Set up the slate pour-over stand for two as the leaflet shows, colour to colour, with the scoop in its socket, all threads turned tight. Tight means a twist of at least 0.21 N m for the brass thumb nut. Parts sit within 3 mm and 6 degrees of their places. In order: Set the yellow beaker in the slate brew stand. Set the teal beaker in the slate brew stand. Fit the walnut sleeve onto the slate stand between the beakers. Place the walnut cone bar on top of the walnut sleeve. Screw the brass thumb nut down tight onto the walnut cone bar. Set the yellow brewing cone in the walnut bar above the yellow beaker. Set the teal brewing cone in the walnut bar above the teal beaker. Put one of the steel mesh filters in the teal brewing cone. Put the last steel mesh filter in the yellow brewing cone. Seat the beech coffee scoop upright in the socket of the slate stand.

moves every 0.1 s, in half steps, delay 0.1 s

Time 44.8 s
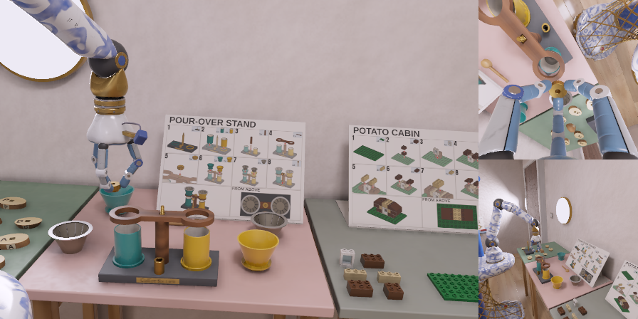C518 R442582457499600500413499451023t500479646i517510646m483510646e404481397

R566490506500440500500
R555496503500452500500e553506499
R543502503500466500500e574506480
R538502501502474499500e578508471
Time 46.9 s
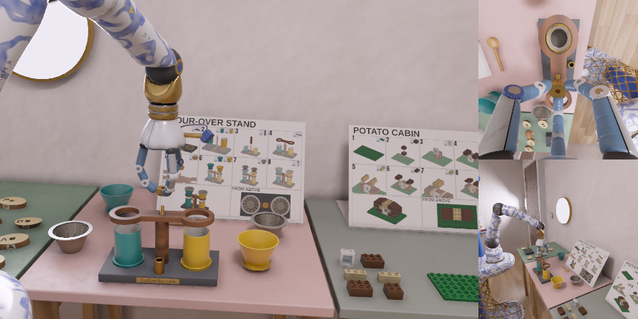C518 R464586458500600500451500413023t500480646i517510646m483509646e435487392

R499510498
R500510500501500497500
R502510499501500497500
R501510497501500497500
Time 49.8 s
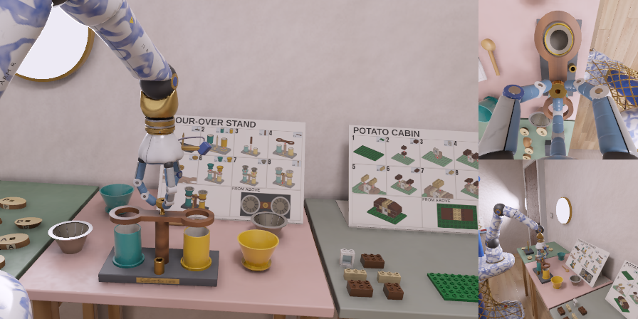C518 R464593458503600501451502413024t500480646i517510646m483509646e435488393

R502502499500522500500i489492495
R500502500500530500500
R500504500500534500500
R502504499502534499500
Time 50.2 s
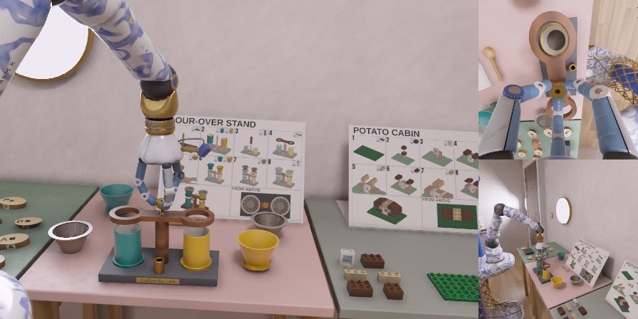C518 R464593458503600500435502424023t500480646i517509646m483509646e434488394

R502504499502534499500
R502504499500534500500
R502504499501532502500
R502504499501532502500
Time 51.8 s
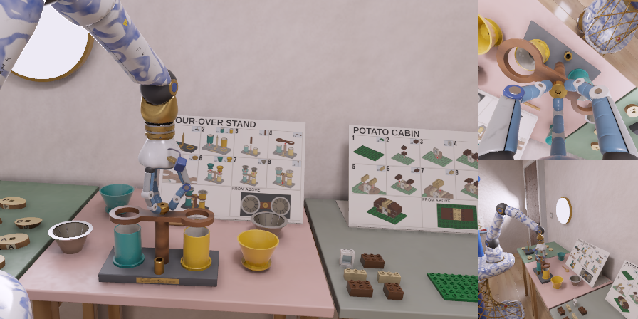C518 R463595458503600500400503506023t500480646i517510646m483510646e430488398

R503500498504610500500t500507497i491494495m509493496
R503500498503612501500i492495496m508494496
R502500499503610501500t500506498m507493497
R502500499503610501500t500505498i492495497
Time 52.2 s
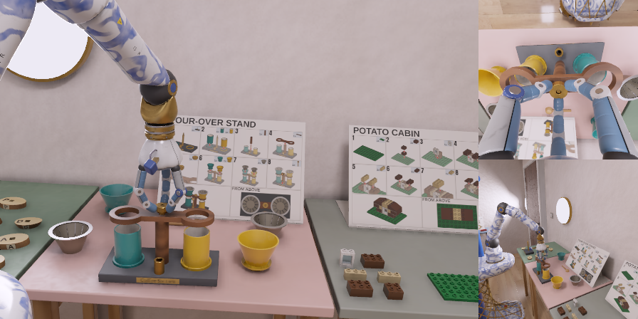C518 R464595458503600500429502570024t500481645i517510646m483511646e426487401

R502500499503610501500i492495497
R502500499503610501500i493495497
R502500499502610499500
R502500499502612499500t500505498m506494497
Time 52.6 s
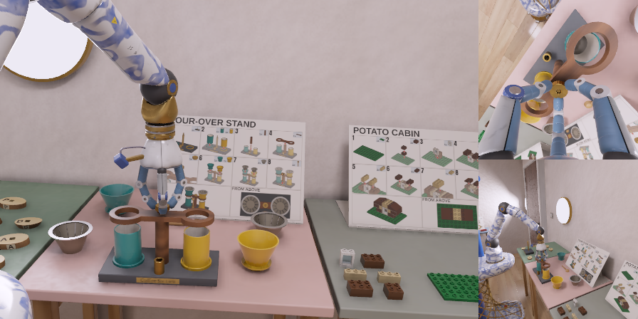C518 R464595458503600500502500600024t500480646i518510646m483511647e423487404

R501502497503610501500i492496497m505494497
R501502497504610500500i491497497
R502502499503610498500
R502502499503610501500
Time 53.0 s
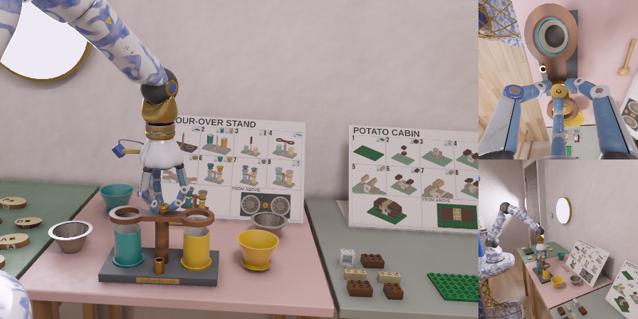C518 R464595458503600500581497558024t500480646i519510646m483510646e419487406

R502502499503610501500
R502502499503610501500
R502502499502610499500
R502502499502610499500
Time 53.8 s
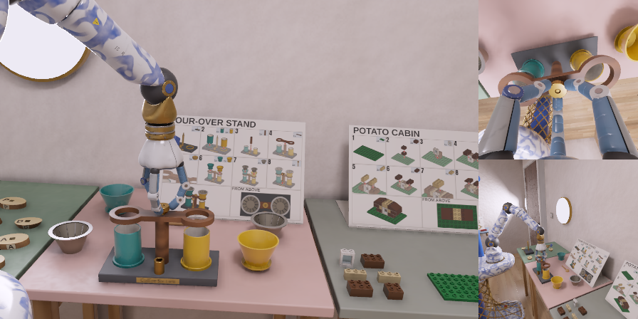C518 R464595458502600500561499421024t500479646i518509646m483509646e412489412

R502502499502610499500
R502502499502610499500
R502502499502610499500i494498497m507497497
R502502499502610499500
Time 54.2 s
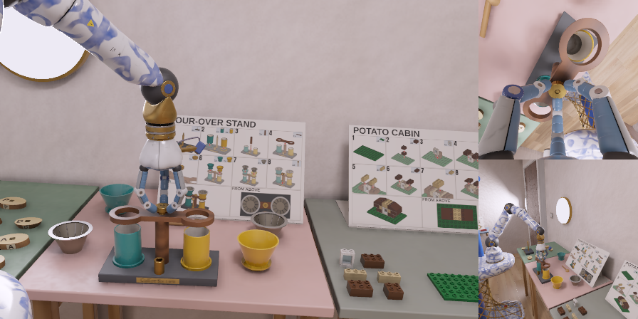C518 R464595458502600500484500401024t500479646i516510646m481509646e407490416

R502502499504610500500
R501504497503606501500e459524538
R501504495500584500500e439546561
R501504497499562498500i496497499e423570578
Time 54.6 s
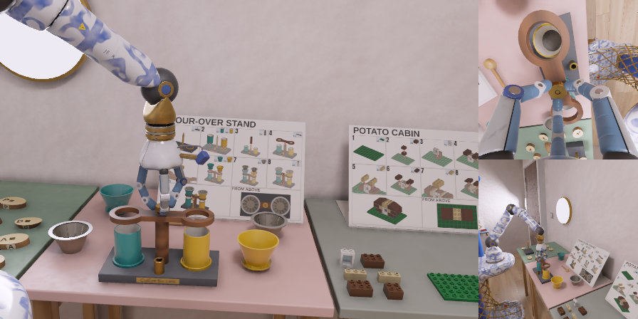C518 R464596458502600501419502442024t500480646i516510645m481509647e399496424

R502504496500550500500e418600590
R503506494500548500500e422640601
R502504499500538500500t500503499i498499499m505498498e440646588
Rt500500499i501500500m502499500e472590547
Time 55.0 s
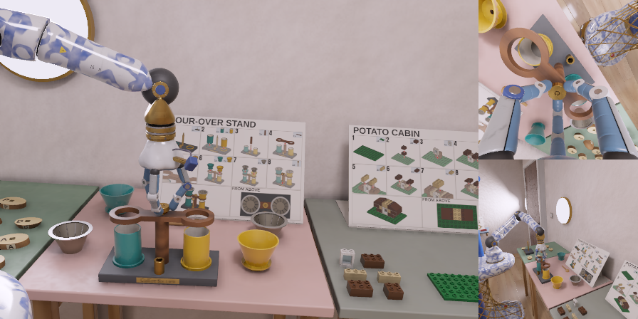C518 R464595458503600500403503477024t500480646i515509646m480511647e383521443

R502504499500504500500t500499500i501501500m500499500
Rt500498500i501501500m498499500
Rt500497501i502502500m498500500
Rt500497500i503502499
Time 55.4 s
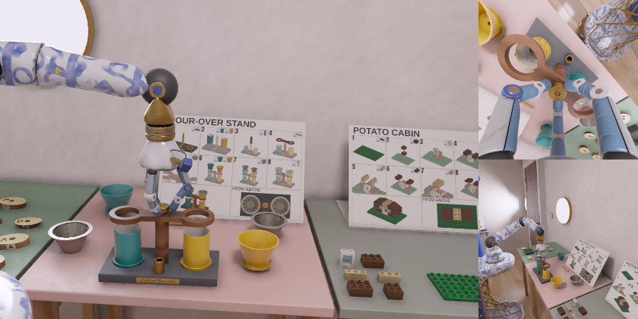C518 R464596458503600500402503481028t500478646i517510646m479511647e382524444

Rt500497500i503502500m498501500
Rm498501499
hold
Rt500499500i502501500
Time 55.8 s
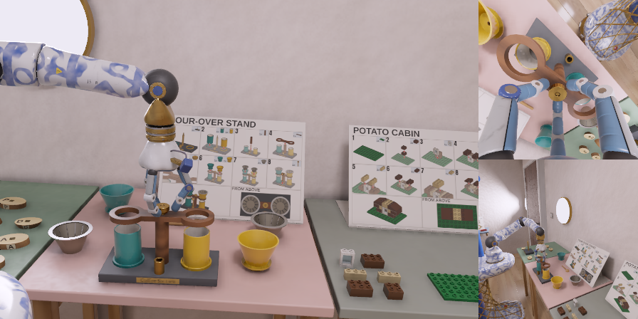C518 R464596458503600500402503481034t500475646i520512646m476512646e382525444

Ri503501500m500501500
Rt500499501i503501501
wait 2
Rt500499500
R500496500500480500500t500498500i501500500m499501500
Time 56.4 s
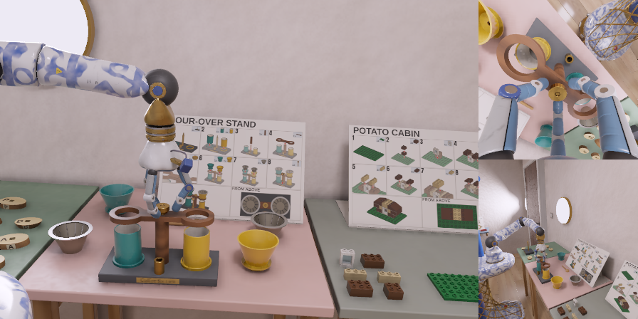C518 R464596458503600500402503481038t500473647i523514647m476513646e382525444

R500488500497438499500
R500486500497408499500t500499500e505468485
R500492500498398501500e509466483
R500498500498394501500e511466482
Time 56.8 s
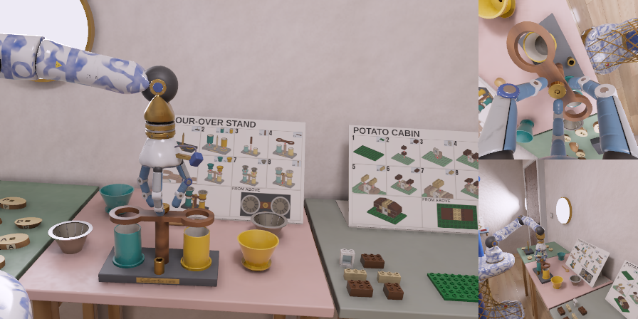C518 R464594458503600500422502437040t500472647i524514647m475514646e383518441

R500498500497394499500
R498498501497394499500
R499498503496396500500
R500500500496396500500
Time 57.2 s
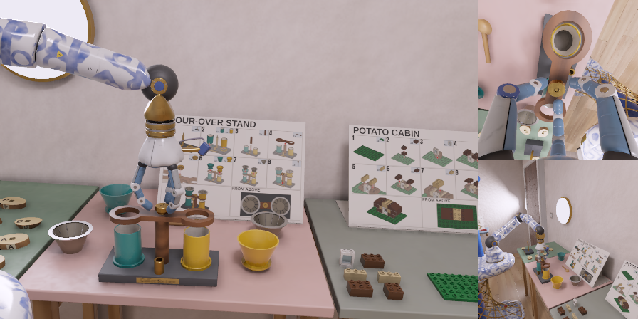C518 R464594458503600500500500400040t500472647i524514647m475514646e386510437

R500500500497396499500e516468477
R500498500498394501500
R500498500498394501500
R500498500497396499500e519472477
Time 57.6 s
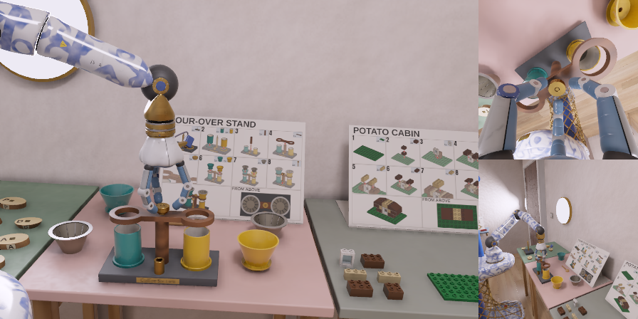C518 R464594458502600500563498423040t500472647i524514647m475514646e391503431

R498498501497396499500
R498500501496396500500
R501500502496396500500
R501498502498396501500
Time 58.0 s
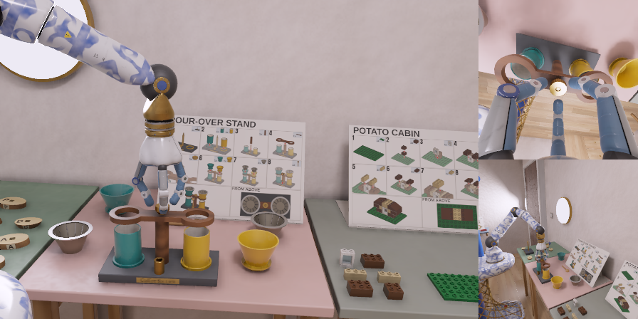C518 R464594458503600499599497490040t500472647i524514647m475514646e395497426

R498498501498394501500e523478475
R500498500497394499500
R500500500496396500500
R500500500496396500500
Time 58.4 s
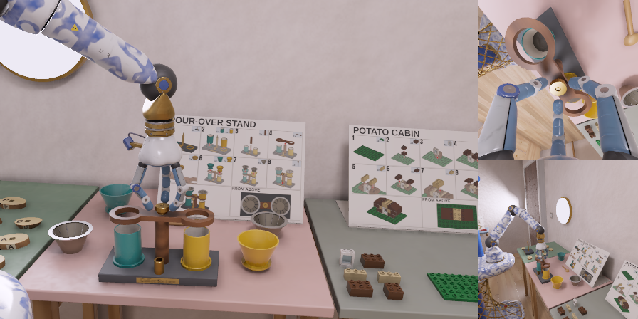C518 R463594458503600499571498571040t500472647i524514647m475514646e401493421

R500498500498396501500
R498498501498396501500
R500498500496396500500e519492484
R500500500496396500500
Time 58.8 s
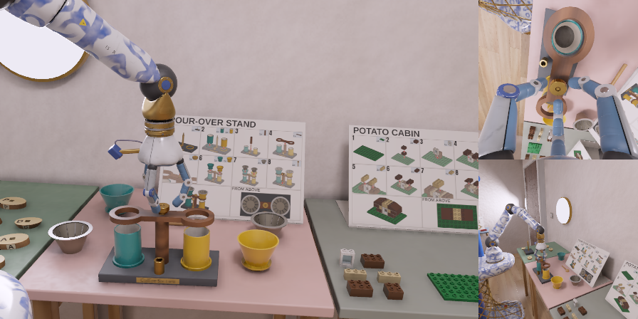C518 R464594459503600500501500600040t500472647i524514647m475514646e406490416

R498500501497394499500
R500498500497396499500
R500498500496396500500
R501500502498416501500
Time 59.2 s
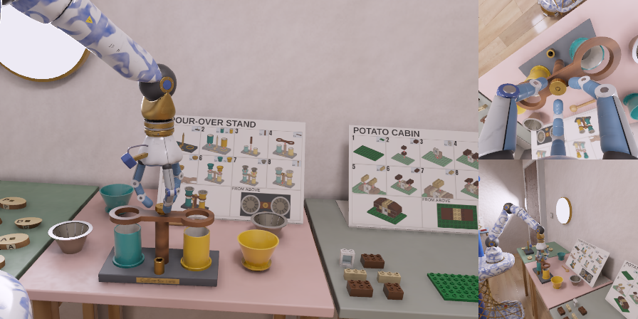C518 R463594459504600500437502578040t500472647i524514647m475514646e411488412

R500500500500456500500
R500500500500488500500
hold
R500500500
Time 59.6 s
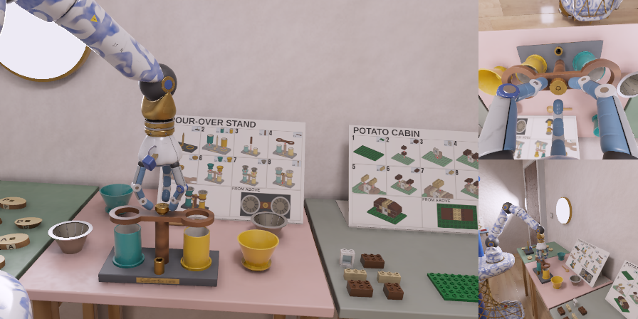C518 R463594459503600500417503556040t500472647i524514647m475514646e412488411

R499504498t500501500i499500500m501500500
R501512497t500504499i495497499m504498499
R501516497t500502500i498499500m501499500
Rt500507500i495497500m505497500
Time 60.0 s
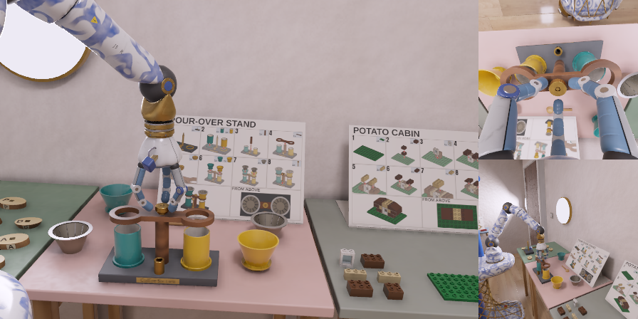C518 R463595459503600500417503556036t500474646i522513646m477513646e412488412

Rt500511500i491495500m509495500
Rt500511500m510494500
Rt500501499i499499499m503498500
Rt500504497i495497496m503498497
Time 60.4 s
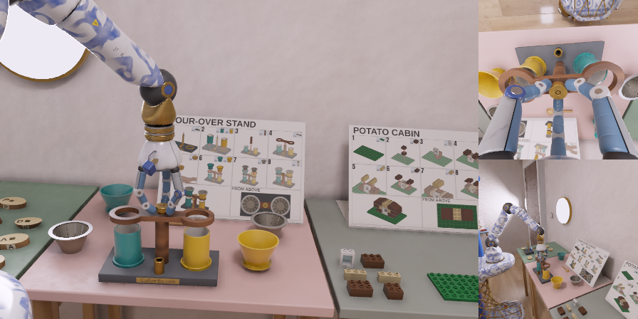C518 R463596458503600500418503557026t500479648i518511648m482511648e412488412

Rt500507495i491494494m507496495
Rt500506497i494496497m504498497
R501500502500520500500
R501498502502560499500e483506515
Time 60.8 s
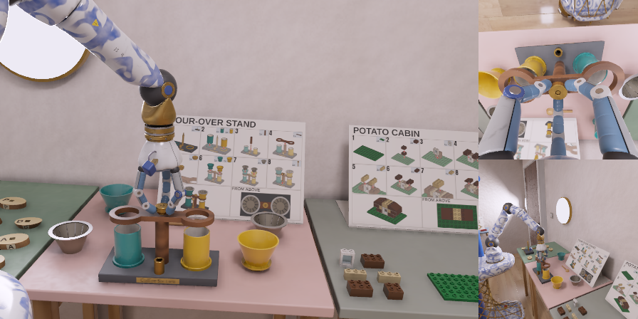C518 R463596458503600500419502558025t500479646i518510646m482511646e412489412

R498498501503592501500m503497498
R498500501503604501500t500506498i492497497m503496498
R500500500503604501500i491497497m505496498
R500498500503604498500t500507498m505495498
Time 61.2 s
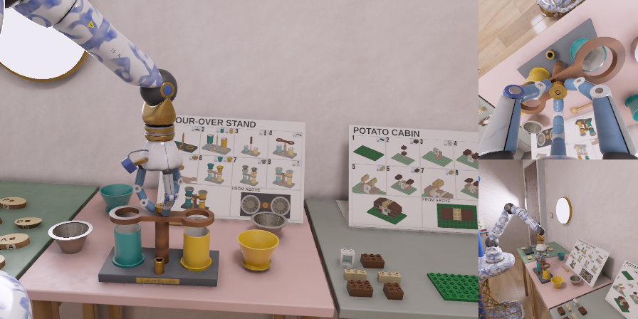C518 R463596458503600500472501596025t500479646i518509646m482511646e408490416

R500500500503604498500e472512523
R501500502503606501500i491496496
R501500502503606501500m506495497
R500500500503604501500
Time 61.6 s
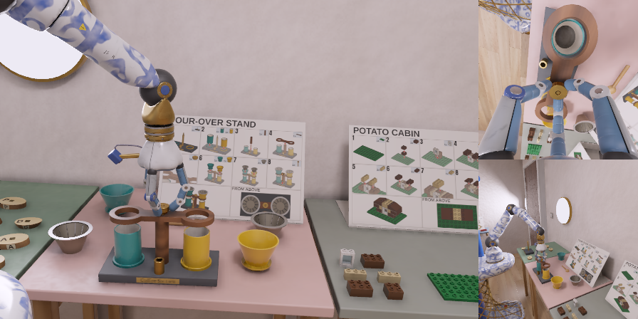C518 R463596459503600499556499583025t500480647i518509646m482510646e402493421

R500500500503604498500e472518523
R500500500503604498500
R500500500504604500500
R500500500503604501500e474526527
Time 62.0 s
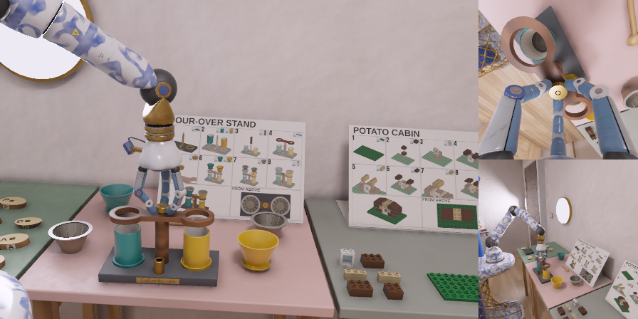C518 R463596459503600500596497529024t500480647i518510646m482510646e397497425

R500500500503606501500
R500500500503606498500
R500500500503604498500
R500500500502604499500e475532529
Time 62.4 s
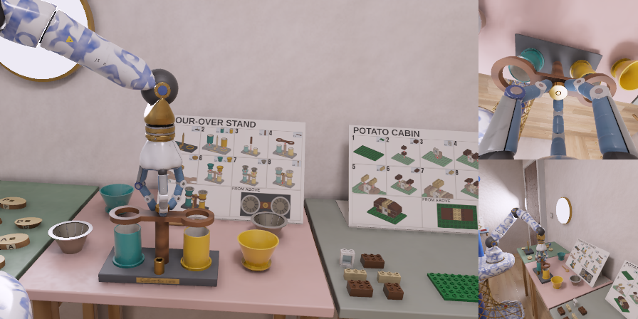C518 R463596459503600500588497452024t500480647i518510646m482511646e392503431

R500500500503604501500
R500500500504606500500
R499500498503606498500e477536525
R499500498502604499500
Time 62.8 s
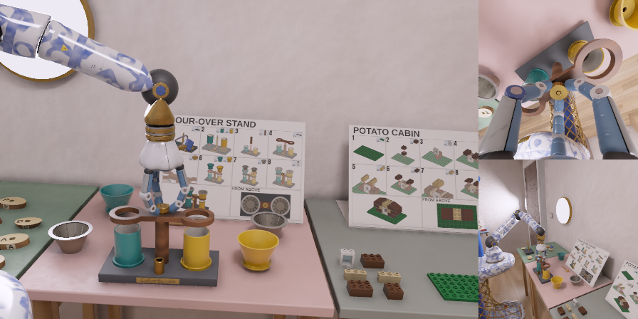C518 R463596459503600500529500404024t500480647i518510647m482511646e387510436

R500500500503604501500
R500500500503606501500e485538522
R500500500502606499500
R498500501502604499500
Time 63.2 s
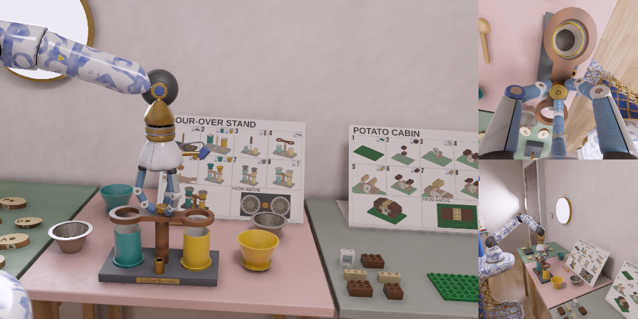C518 R463596459503600500452501412024t500480647i518510647m483511646e384518441

R499500498503604501500e488534516
R499500498503606501500
R500500500502586499500t500504498i494499498m502497499e489540518
R500500500502544499500t500501500i499500500m501500500
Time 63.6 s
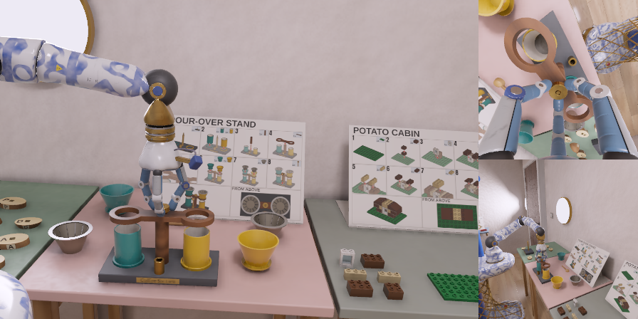C518 R463596459503600500405503470024t500480647i518509646m483510646e382525445

Rt500499500i501501500m500501500
Rt500499500i502501500m499501500
Rt500498500i502501500m498501500
Rt500498500i502502500m497501500
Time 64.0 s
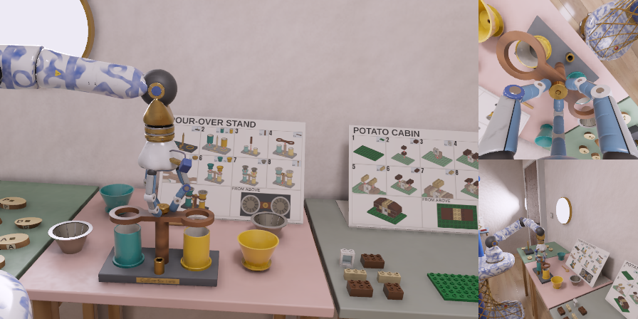C518 R463596459503600500402503480031t500476647i521512647m480512646e381526445

Rm498501500
Rt500498499m499500500
hold
Rm499500501
R500496500498480501500t500497500i503502500m496502501
R500488500498440501500
R500486500497408499500e505470485
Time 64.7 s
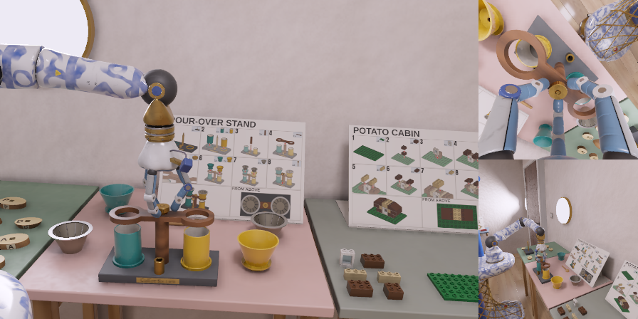C518 R463595459503600500405503469036t500474646i523513647m478513647e382524444

R500492500497396499500i501501500e505470485
R500498500497396499500e509468483
R500500500498396501500
R500498500496394500500
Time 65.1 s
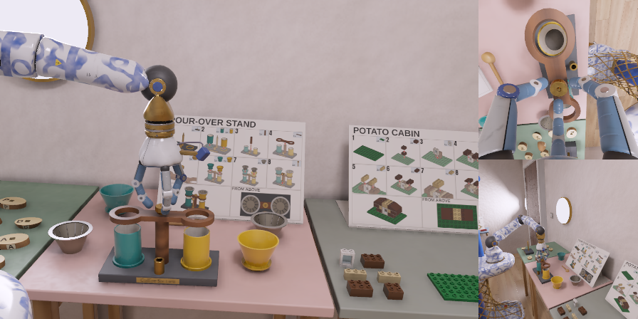C518 R463594459503600500453502412040t500472646i524514647m476514647e384516440

R500498500497396499500e512468481
R500500500497396499500
R499500498497396499500
R500498500497394502500
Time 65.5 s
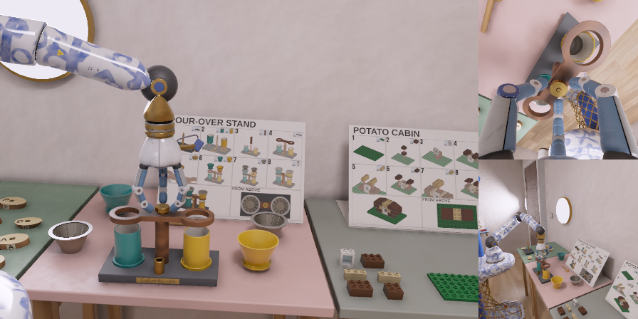C518 R463594459503600500537499407040t500472646i525514647m476514647e387509436

R500498500497394502500e520468479
R500500500497396499500
R500500500497396499500
R502498499497396499500
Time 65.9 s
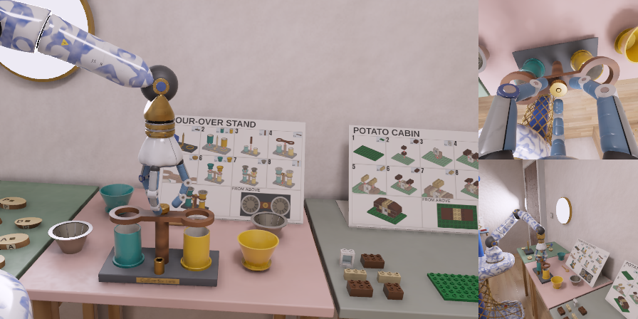C518 R463594459503600500592497461040t500472646i525514647m476514647e391502430

R500498500498396501500e523474475
R500500500497396502500
R500500500496394500500
R500498500497396499500
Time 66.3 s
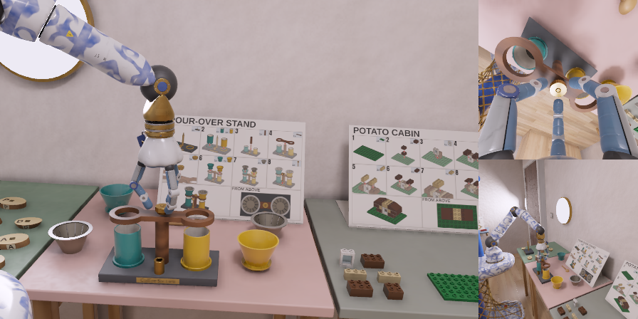C518 R463594459503600499596497528040t500472646i525514647m476514647e397496425

R500498500497396499500
R500500500497396499500e524484477
R500500500497396502500
R500500500497394502500
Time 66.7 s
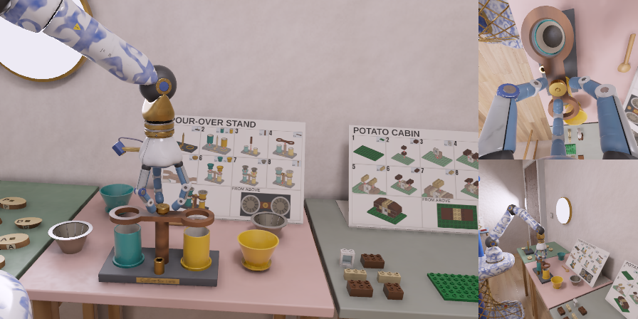C518 R463594459503600500539499592040t500472646i525514647m476514647e402492419

R500498500497396499500
R500500500497396499500
R500500500496396500500e519492484
R502500499496396500500
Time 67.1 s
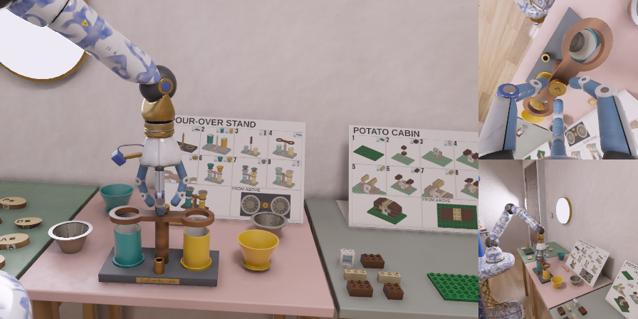C518 R463595459503600500472501596040t500472646i525514647m476514647e407490415

R500498500497396499500
R500498500498416501500
R500500500498456501500
hold
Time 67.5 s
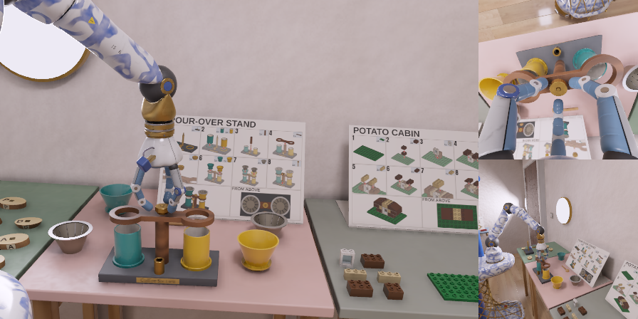C518 R464594459503600500419503558040t500472646i525514647m476514647e411488412

hold
R499498498500500500500
hold
R500504500t500501500i498499499m502499499
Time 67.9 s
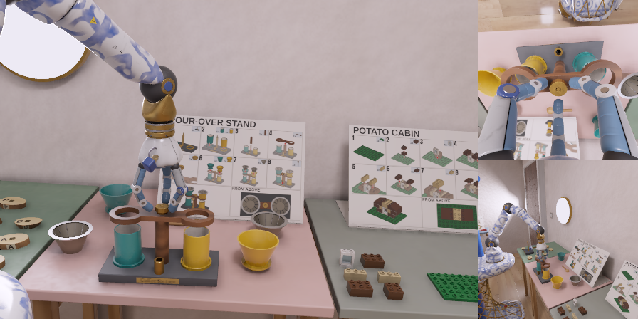C518 R463594459503600500417503556040t500472646i525514647m476514647e411488412

R500510500t500504499i494496498m506496498
R500512500t500504500i496498500m504497500
Rt500509500i493496500m508496500
Rt500511501i492495501m508495501
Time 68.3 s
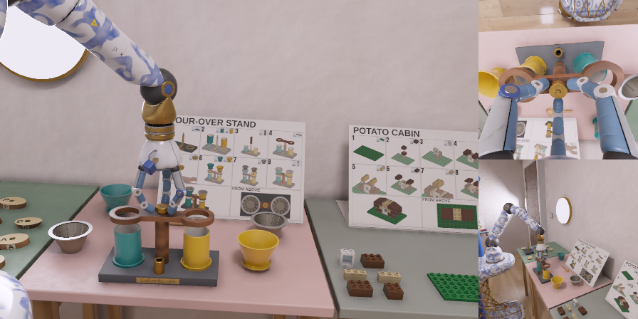C518 R463596458503600500417503556031t500476646i520512646m480511646e411489413

Rt500502499i496498499m504498499
Rt500504497i493496496m506496496
Ri492496495m507495495
R500500500502520499500t500505497i493496496
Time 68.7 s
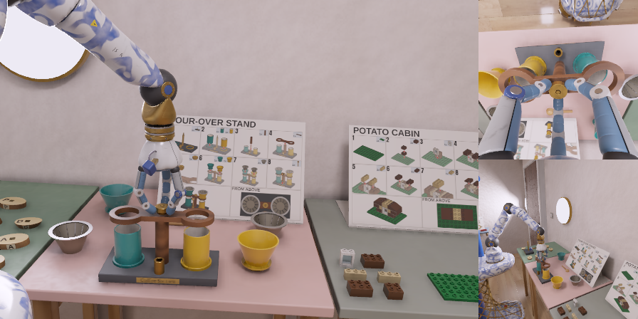C518 R463596459503600500417503556025t500479646i518510646m483510646e411489413

R500498500502560499500m506496497e482504513
R500498500503592501500
R500500500503604501500
R500498500503604501500
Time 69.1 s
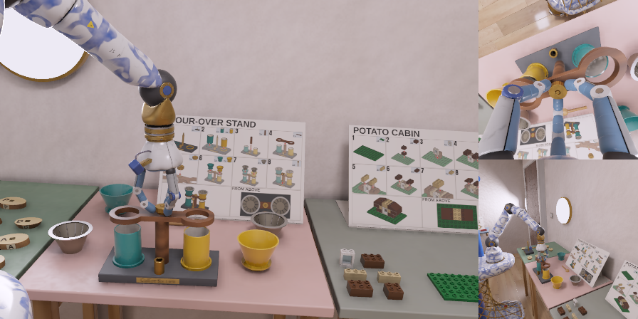C518 R463596459503600500453502588025t500479646i518510646m483510646e408490416

R500498500503606501500e473512521
R500498500503606498500
R499498498503606498500
R499500498503604501500
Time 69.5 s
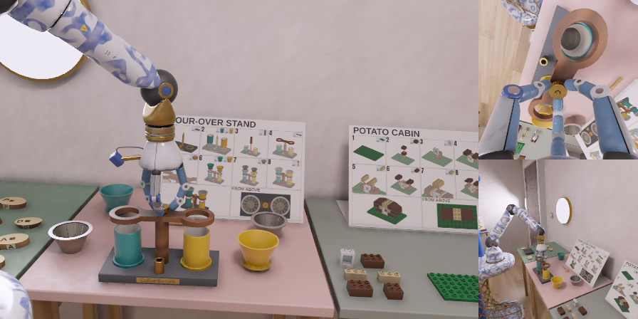C518 R463596459504600500539499592025t500479646i518510646m482510646e402493420

R500500500503604501500e474518527
R500498500503604501500
R498498501503606498500
R500500500503604498500
